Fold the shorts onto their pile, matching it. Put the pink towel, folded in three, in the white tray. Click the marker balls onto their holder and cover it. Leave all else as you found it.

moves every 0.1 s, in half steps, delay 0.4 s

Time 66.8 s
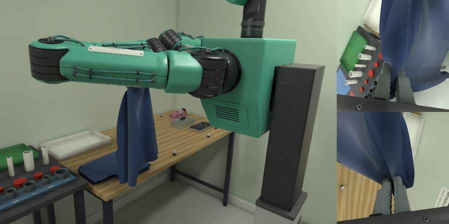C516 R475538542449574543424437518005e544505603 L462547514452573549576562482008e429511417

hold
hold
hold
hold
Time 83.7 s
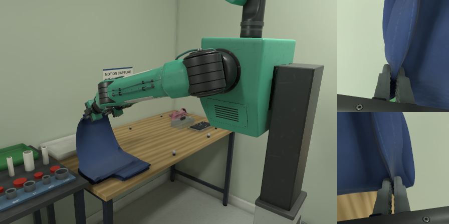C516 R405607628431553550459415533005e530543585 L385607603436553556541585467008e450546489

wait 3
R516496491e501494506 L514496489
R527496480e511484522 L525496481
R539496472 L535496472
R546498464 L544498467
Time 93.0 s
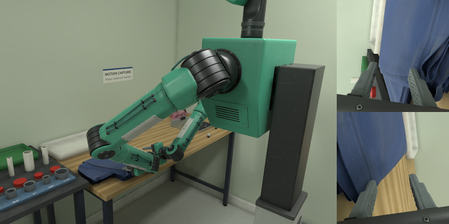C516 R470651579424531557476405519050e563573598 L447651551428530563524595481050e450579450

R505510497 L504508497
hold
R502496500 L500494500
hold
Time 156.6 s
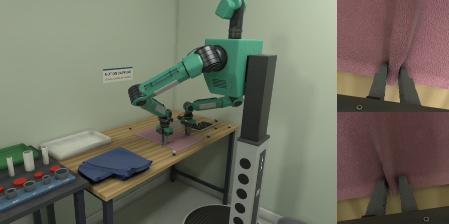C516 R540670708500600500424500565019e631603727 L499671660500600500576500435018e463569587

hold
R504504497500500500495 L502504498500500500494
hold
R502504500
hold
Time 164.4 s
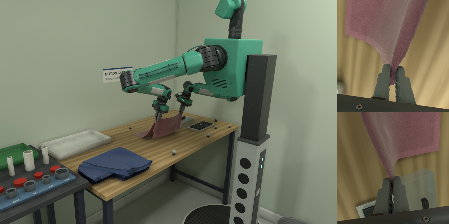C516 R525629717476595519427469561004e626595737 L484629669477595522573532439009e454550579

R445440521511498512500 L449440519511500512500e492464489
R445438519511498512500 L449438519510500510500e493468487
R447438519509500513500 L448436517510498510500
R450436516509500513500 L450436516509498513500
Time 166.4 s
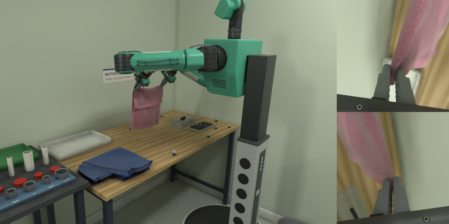C516 R489580729451577542442436550004e592579743 L447580681453577543557564449009e450525567

R504498499
hold
hold
hold
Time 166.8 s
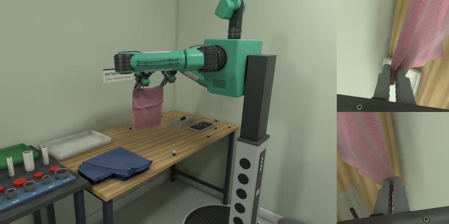C516 R489580729451577542442436550004e592579743 L447580681453577543557564449009e450525567

hold
hold
hold
hold
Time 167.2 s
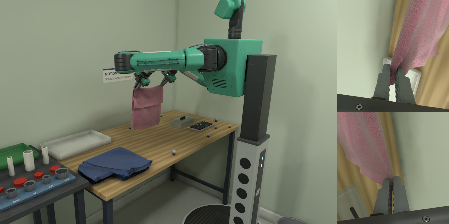C516 R489580729451577542442436550004e592579743 L447580681453577543557564449009e450525567

hold
hold
hold
hold
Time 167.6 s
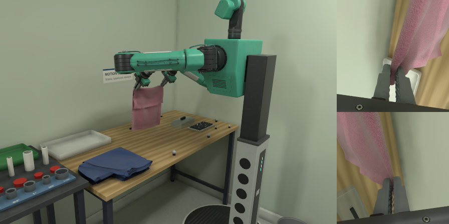C516 R489580729451577542442436550004e592579743 L447580681453577543557564449009e450525567

hold
hold
hold
hold
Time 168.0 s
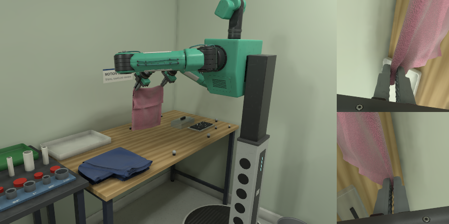C516 R489580729451577542442436550004e592579743 L447580681453577543557564449009e450525567

hold
B500505501
B501513501
B503523502
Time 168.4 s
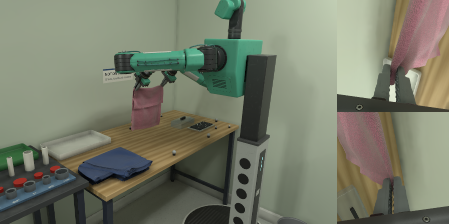C516 R489580729451577542442436550004e592579743 L447580681453577543557564449009e450525567

B504532503
B505540504
L496500493 B506547504
B507554505
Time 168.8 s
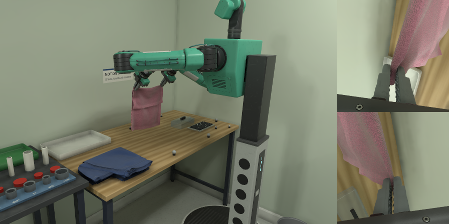C516 R487580727451577541442436550004e590579741 L446580679452577543557564449009e448525565

B508560506
B508565506
B508568507
B508570507
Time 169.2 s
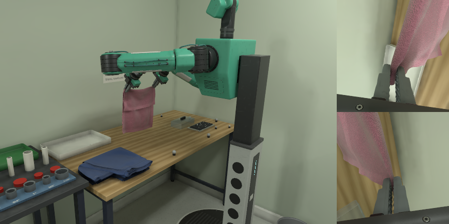C516 R472580712450577541442436550004e576579730 L431580664452577543558564450009e437525552

B509570507
B509569506
B508567506
B508564506
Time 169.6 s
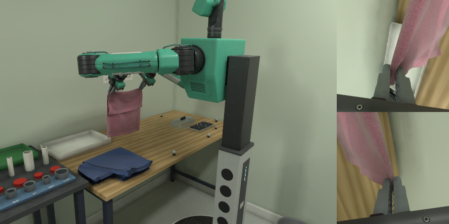C516 R450580690450577540441436548004e555579711 L409580641451577542559564451009e418525531

B507559506
B506553506
B506546505
B505538504
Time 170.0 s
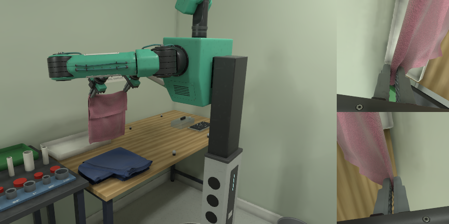C516 R427580667449577539440436547004e531579689 L387580617451577541560564452009e398525507

B504529503
B502520502
B501511501
hold
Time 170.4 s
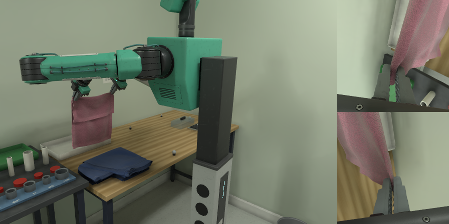C516 R410580649448577538439436546004e513579672 L371580598450577540561564453009e383525487

hold
hold
hold
hold
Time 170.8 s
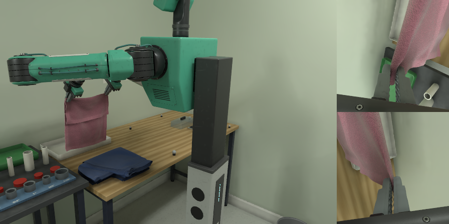C516 R404580643448577538439436546004e506579665 L366580592450577540561564453009e377525480

hold
hold
hold
hold
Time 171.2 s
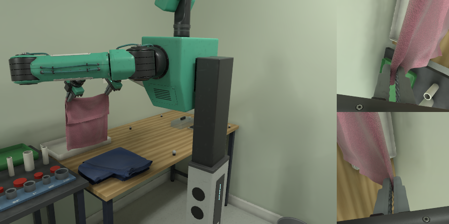C516 R405580643448577538439436546004e506579665 L367580593450577540561564453009e377525479

hold
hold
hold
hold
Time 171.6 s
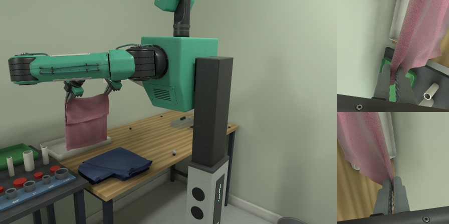C516 R405580643448577538439436546004e506579665 L366580592450577540561564453009e377525479

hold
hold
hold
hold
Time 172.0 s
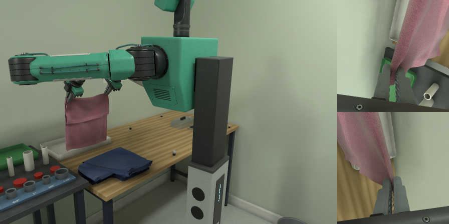C516 R405580643448577538439436546004e506579665 L366580592450577540561564453009e377525479

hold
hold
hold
R499494504 L497492507
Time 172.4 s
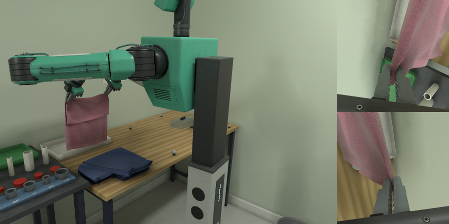C516 R405580643448577538439436546004e506579665 L366580592450577540561564453009e377525479

R494488511 L491488514500502500500
R489486518500502502500 L484486524
R484488522 L481486528502502500500
R480490524500502502500 L477488529
R477494525500504500500 L473492528500504500500
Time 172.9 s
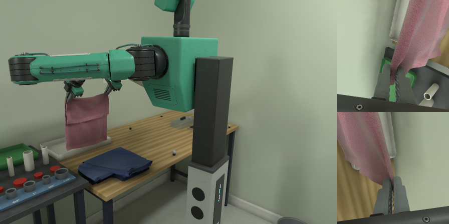C516 R404579643448577538439436546004e506579665 L366579593450577540561564453009e377525480

R475502526 L471502528
R473512526500500502500 L469512527
R476522521 L476522521
R483530516 L485528515
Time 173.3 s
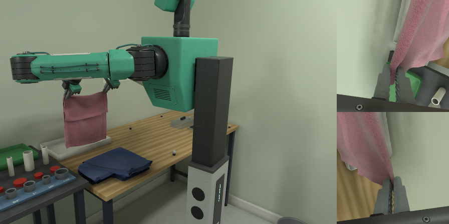C516 R401577648448576539440436547004e504577666 L361577598451577541560564453009e376524484

R492536510 L491536508e500516512
R497540505 L496542503e501516514
R500544502 L498544502
R498542502 L498544502
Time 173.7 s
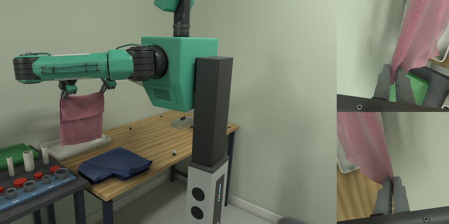C516 R394580653449577539440436548004e502576665 L355580604452577541560564451009e376526488

R493538507 L493538507502500502500
R490536510500500502500 L490532510
R485532515 L484530513
R480528520503500504500 L479528518500500502500
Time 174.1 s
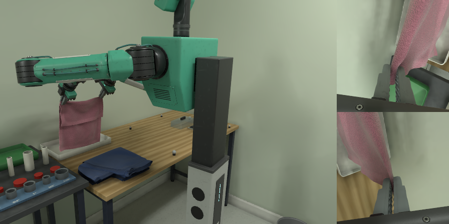C516 R393589655449576539440436548004e504579664 L353589606451577541560564451009e376529491

R476526523 L476528521
R474526524 L472526524502498502500
R470524524 L470524524503500504500
R470526524503500504500 L470526524
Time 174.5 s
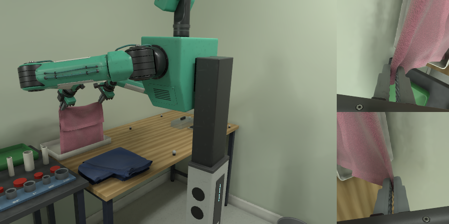C516 R390597657448576539441435548004e505581663 L350597608451576542559565452009e377534493

R474526524 L474526524502500502500
R476528523 L474526522
R476526521501500504500 L475526519502500502500e505512536
R477528519503500504500 L477528519501500504500
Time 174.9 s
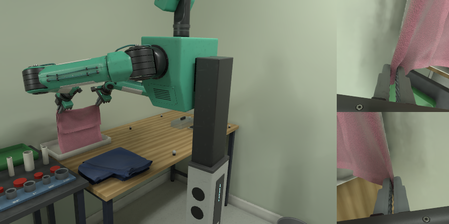C516 R383604662448576540441434547004e502581661 L344603613450575543559566453009e377538499

R478528521503500504500 L478526521501500504500
R478528521503500504500 L477528519503500504500
R478528521503500504500 L477528519
R478528521503500504500 L479528518
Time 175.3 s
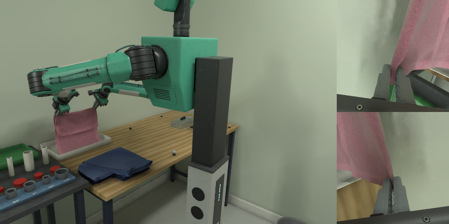C516 R377610667447574540442433547004e499581659 L338610618449574544558567453009e378541505

R478526521503500504500 L477528519502500502500
R479526518 L477528519503500504500
R481524518503500504500 L481526516
R484522513 L484520513
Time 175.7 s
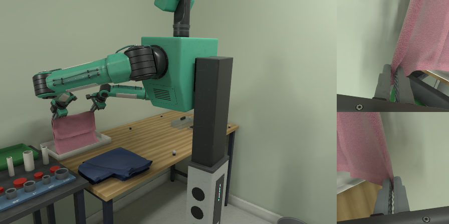C516 R372617671446573542443431546004e496580657 L332617622448573545557569454008e380545511

R490516510 L488514511502498502500
R493510507 L493508506
R496502503500500502500 L500504502500500502500
hold
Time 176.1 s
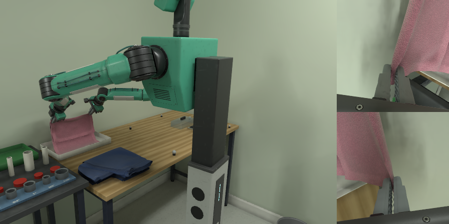C516 R366623676444571543444430545004e492579654 L327623627447572545556570455008e383549518

R504496499 L504498499
hold
hold
hold
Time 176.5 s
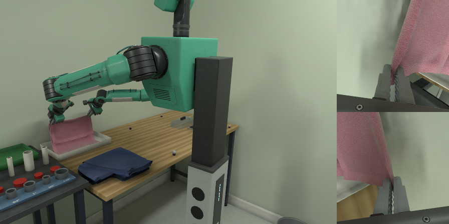C516 R364626677444571543445429544004e489579652 L325626628446571546555570456008e384551521

hold
hold
hold
hold
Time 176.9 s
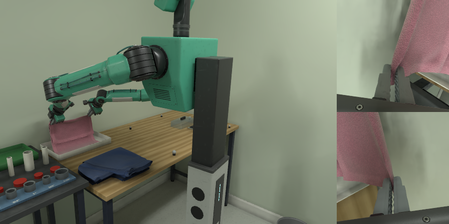C516 R364626678444571543445429544004e490579652 L325626629446571546555571456008e384551522

hold
R500492502502500500500 L502496498502500500500
R498488502504498499500 L502496500504498497500
R496482503505498497500 L502496500505496497500
R496478503507498496500 L502494500505496497500
R495474505507496494500 L502494498507496494500
R495476505507496494500 L502494500507496494500
R495476505507496494500 L502494500507498496500
